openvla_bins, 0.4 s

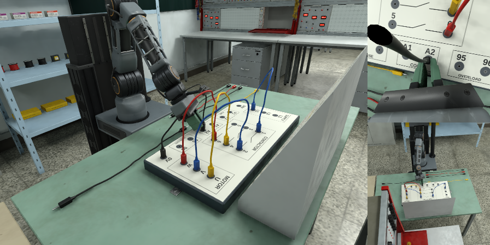R 48 6 796, 56 80 20, -34 45 -82, 12. Base. Camera 431, -5 -89 -46

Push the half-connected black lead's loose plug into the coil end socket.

128 128 128 128 128 128 73 128 128 128
